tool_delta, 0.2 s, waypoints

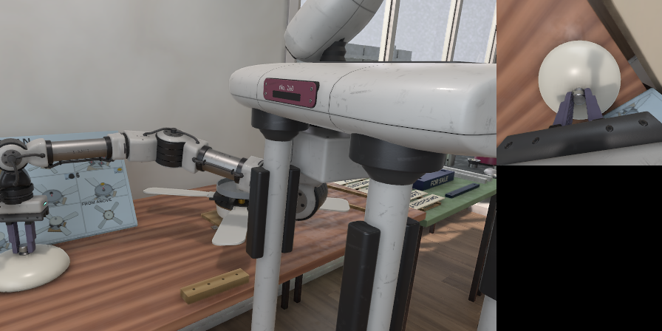R -513 426 785, 1 100 0, -98 1 -18, 22. Base. Camera 490, 1 25 97, 100 -4 0

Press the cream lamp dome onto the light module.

R499500501500500500479 B500500500
